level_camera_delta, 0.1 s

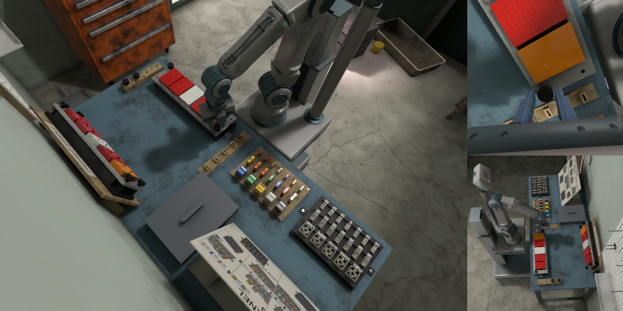R -22 795 543, 0 100 0, 92 0 38, 31. Base. Camera 873, 4 88 47, 100 -5 0

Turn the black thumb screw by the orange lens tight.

R500500500501437499500 B500500500
